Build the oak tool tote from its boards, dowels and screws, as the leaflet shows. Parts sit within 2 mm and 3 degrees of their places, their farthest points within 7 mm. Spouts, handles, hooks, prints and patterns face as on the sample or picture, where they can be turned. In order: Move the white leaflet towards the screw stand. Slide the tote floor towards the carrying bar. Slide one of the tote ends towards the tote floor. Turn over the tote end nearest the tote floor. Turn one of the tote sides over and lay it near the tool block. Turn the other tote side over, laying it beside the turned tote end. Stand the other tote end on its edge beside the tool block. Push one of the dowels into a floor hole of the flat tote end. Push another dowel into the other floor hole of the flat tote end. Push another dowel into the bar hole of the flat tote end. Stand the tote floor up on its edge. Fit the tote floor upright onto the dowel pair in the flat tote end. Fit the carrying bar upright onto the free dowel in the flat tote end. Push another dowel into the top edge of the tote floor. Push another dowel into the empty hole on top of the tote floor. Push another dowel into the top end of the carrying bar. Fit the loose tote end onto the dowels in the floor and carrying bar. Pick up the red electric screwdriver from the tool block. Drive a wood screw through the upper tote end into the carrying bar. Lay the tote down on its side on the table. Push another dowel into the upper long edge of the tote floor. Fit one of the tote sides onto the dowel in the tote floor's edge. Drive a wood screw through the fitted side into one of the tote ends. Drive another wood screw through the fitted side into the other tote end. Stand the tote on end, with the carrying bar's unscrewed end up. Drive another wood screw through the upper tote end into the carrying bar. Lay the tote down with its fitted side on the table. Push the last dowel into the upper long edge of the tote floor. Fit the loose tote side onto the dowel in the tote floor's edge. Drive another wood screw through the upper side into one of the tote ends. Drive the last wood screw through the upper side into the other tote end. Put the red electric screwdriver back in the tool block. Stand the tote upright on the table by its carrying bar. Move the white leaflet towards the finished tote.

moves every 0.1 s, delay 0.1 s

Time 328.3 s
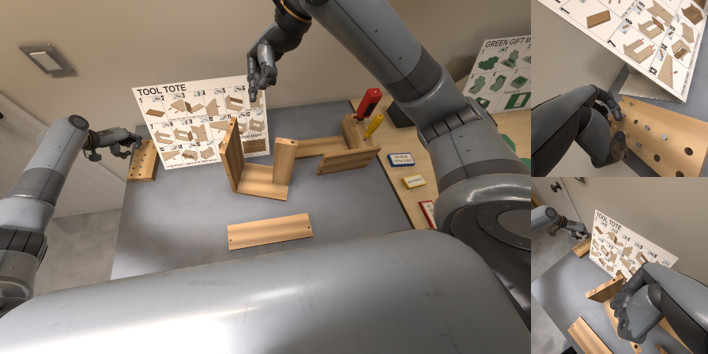C562 R493577338482578440455548575000t523543581i523547624m506544575r487540567e584573310 L374659361502600505454505411008t517470608i525437609m506456575r487460566e389591258 E491562

L495515502
L496515501
L498512500
L500510500
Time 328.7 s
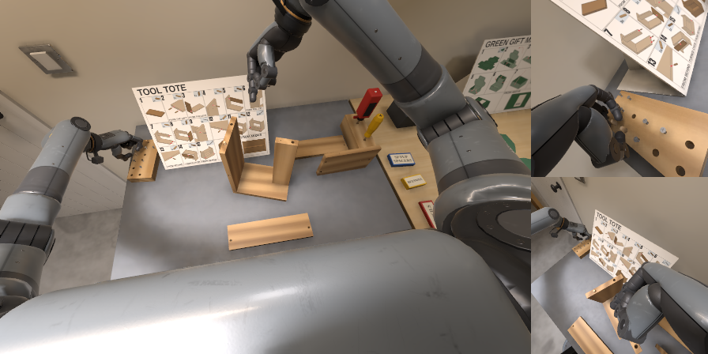C563 R493578337482578439455548575000t523543581i523547624m506544575r487540567e584573310 L372664361502600505454505411008t517470608i525437609m506456575r487460566e391591261 E491562

L500509500
L500506499
hold
Lt501500500
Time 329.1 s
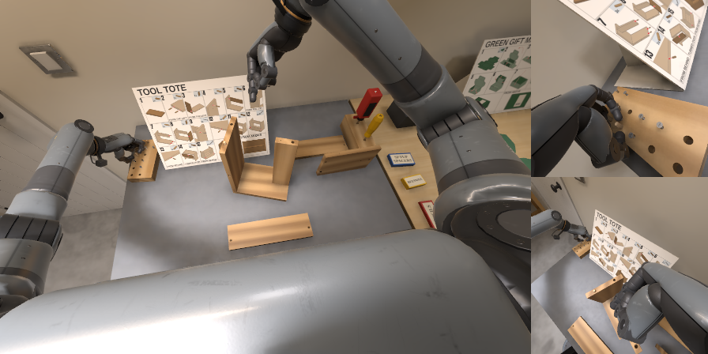C562 R493577338482578440455548575000t523543581i523547624m506544575r487540567e584573310 L372667362502600505454505411007t517470608i525437609m506456575r487460566e393592264 E491562

L500501500
Lt501501500
L500499500
L500498500
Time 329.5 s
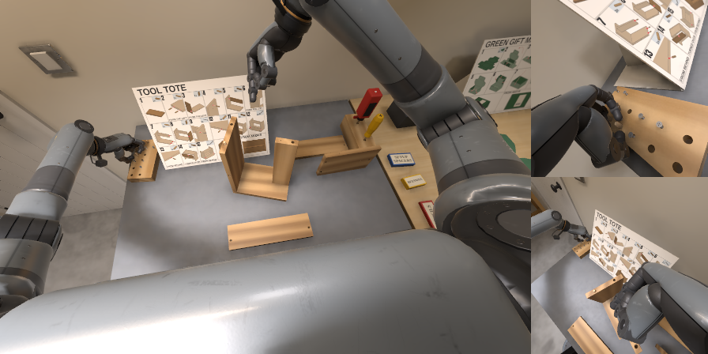C562 R493577337482578439455548575000t523543581i523547624m506544575r487540567e584573310 L372668361502600505454505411007t517470607i525437609m506456575r487460566e393592263 E491562

L500498501
hold
L500500501
hold
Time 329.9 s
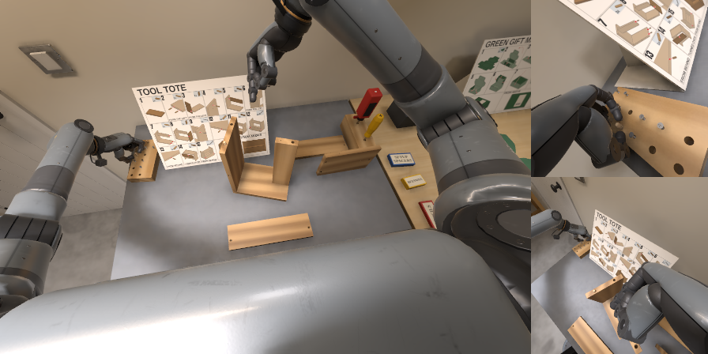C562 R493577337482578439455548575000t523543581i523547624m506544575r487540567e584573310 L372667362502600505454505411008t518471607i525437609m506456575r487460566e392592263 E491562

hold
hold
Lt500495500i500505500
hold
Li500505500
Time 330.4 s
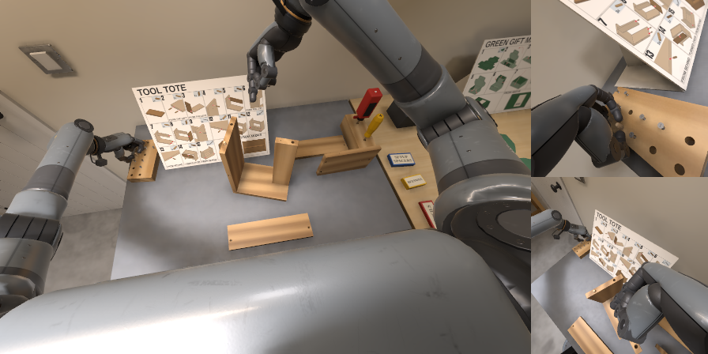C562 R493577337482578439455548575000t523543581i523547624m506544575r487540567e584573310 L372667362502600505454505411004t518468608i525439609m506456575r487460566e393592264 E491562

Lt500498500i500505500
Lt500498500i500505500
Lt500498500i500505500
Lt500501500i500501499
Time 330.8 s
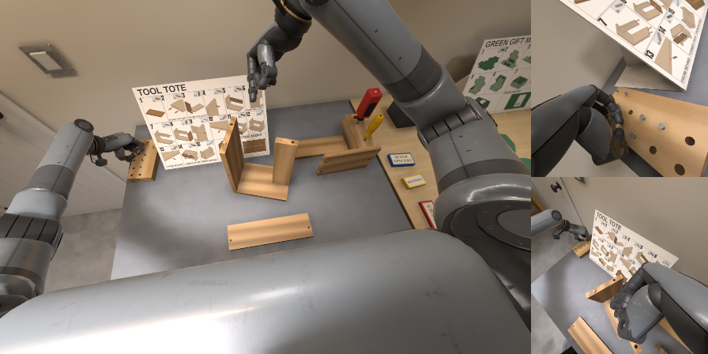C563 R493577337482578439455548575000t523543581i523547624m506544575r487540567e584573310 L372667362502600505454505411000t518465608i525445610m506456575r487460566e393592264 E491562

Lt500498498i500504497m500500499r500500499
Lt501493496i500507495m500500497r500500497
Lt501491496i499508495
Lt501494497i499506496m500500497r500500497
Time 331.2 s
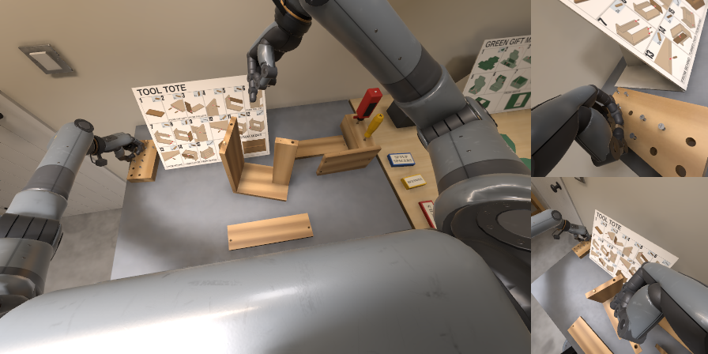C563 R493578337482578439455548575000t523543581i523547624m506544575r487540567e584573310 L372667362502600505454505411000t517464606i525446609m506456573r487460564e393592264 E491562

Lt501496499i500505497m500500497r500500497
Lt501497500i500504498m500500497r500500497
Lm500500497r500500497
Lm500500497r500500497
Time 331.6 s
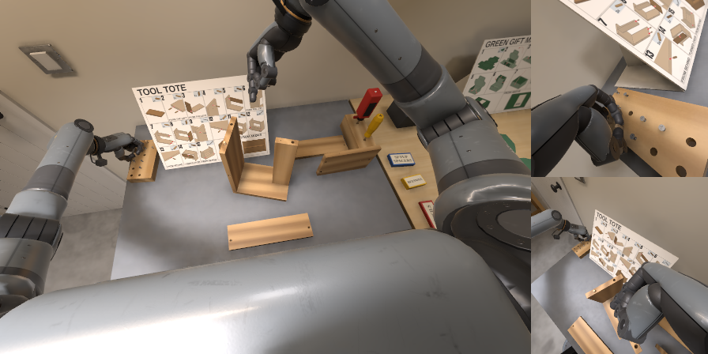C562 R493577337482578439455548575000t523543581i523547624m506544575r487540567e584573310 L372667362502600505454505411000t517464607i525446609m506456569r487460561e393592264 E491562

Lt501497499m500500497r500499498
L500497500
L500493500m500499498r500499499
L500490500
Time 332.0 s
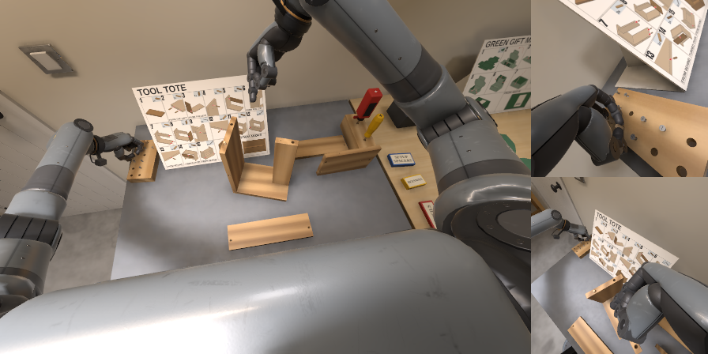C563 R493577337482578439455548575000t523543581i523547624m506544575r487540567e584573310 L372666362502600505454505411000t517464607i525446609m506456566r487459558e392592263 E491562

L500487500
L500486500
L500487500
L500492500
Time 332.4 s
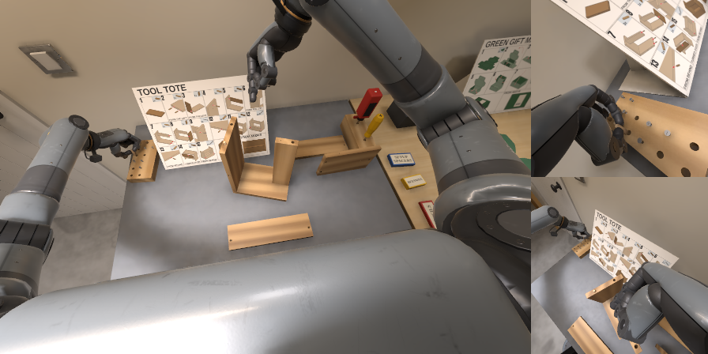C562 R493577337482578439455548575000t523543581i523547624m506544575r487540567e584573310 L372661362502600505454505411000t517464607i525446609m506455565r487458558e390591261 E491562

hold
hold
L500498500
L500486500
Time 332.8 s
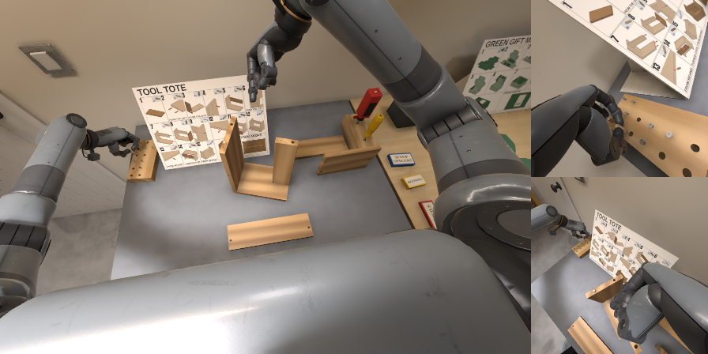C563 R493577337482578439455548575000t523543581i523547624m506544575r487540567e584573310 L372660362502600505454505411000t517464607i525446609m506455565r487458558e390590260 E491562

L500473500
L502464499500501499500e486488489
L506462497500502499500
L517466496500504498500i500505497r500499500
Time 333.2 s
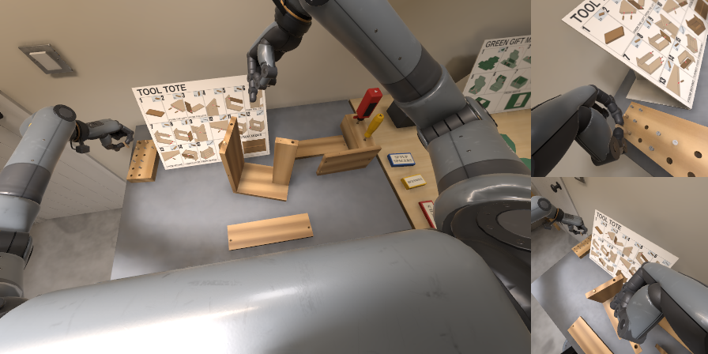C562 R493577337482577439455548575000t523543581i523547624m506544575r487540567e584573310 L372648361502600505453505412000t517464607i525446609m506455565r487458558e386588257 E491562

L527473495500505498500t502496498i500506497m500500499r500499499
L533478494500506498500t502495498
L535479494500507497500t502494497i499507496
L535480494500508497500t502493497i499508495
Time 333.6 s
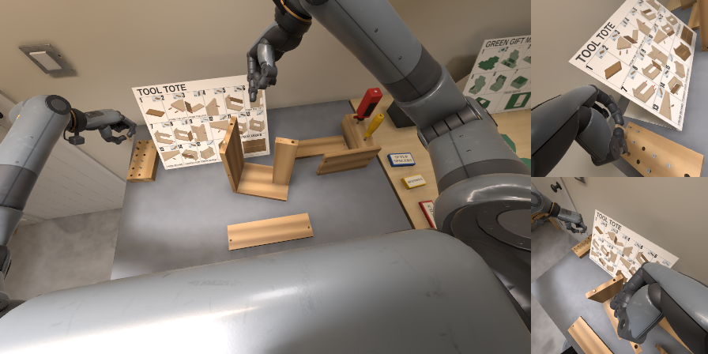C562 R493577337482577439455548575000t523543581i523547624m506544575r487540567e584573310 L384636359505600505447507416000t517464607i525446609m506455564r486457557e382585251 E491562

L536481494500508497500t502492496
L536481494500508497500t502493497
L536480494500507497500t502496498i500505497m500500499
L535480494500507497500t502497499i500504498
